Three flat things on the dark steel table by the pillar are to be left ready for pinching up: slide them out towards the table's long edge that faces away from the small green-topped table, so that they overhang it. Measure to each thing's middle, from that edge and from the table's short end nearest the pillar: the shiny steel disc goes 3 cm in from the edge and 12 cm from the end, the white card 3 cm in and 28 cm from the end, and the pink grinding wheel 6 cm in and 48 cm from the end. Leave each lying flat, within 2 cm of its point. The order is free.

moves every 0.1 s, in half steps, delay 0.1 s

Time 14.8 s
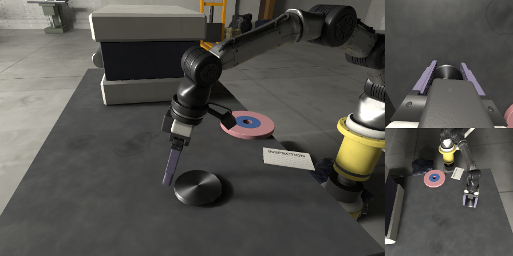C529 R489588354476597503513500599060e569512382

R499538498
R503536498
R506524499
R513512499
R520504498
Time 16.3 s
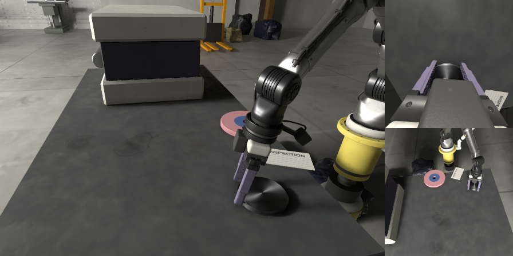C529 R533595348485599501513500599061e592492381

R605502484498500489500
R598502485499500491500
R584502489499500491500
R567500491500500493500
R547500493500500496500
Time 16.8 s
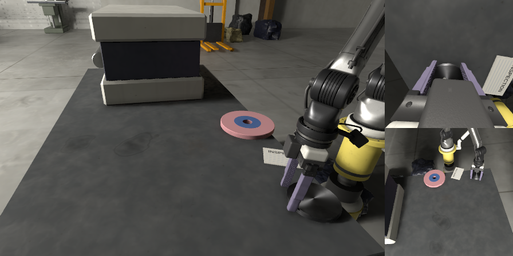C529 R557595344492600501513500599061e603485381

R535500496500500496500
hold
R506500499
hold
hold
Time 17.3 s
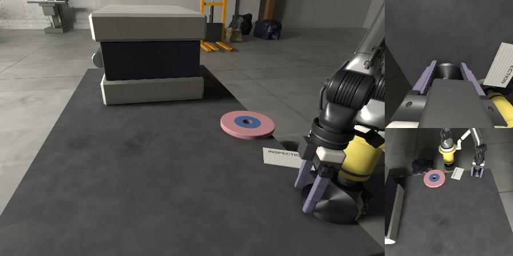C529 R562595344494600501514500599060e605484381

R491484501
R485464502
R482436501
R482416501500500500520
R480402502
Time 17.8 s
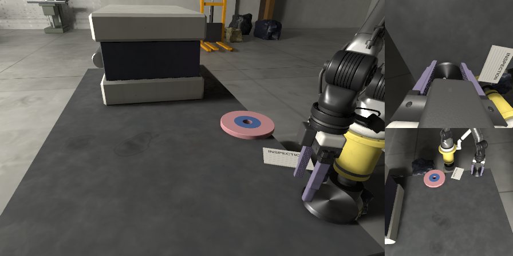C529 R558582344494600501513500599063e608480384

R483402503
R485416502
R488438500
R494466501
hold
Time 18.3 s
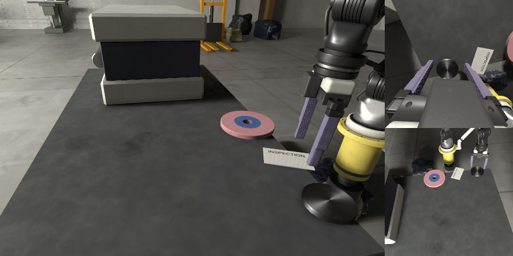C529 R555563345494600501513500599080e611475389

hold
hold
hold
hold
hold
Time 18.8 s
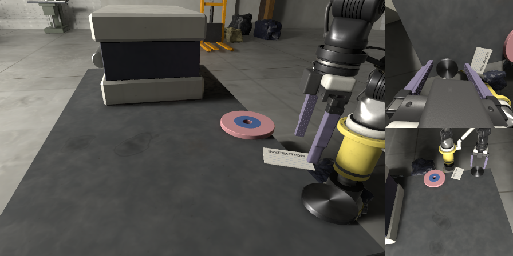C529 R555563345494600501513500599080e611475389

hold
hold
hold
hold
hold
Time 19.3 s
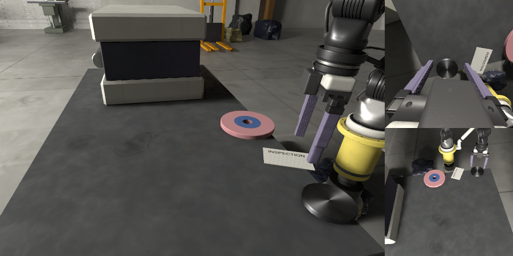C529 R555563345494600501513500599080e611475389

done
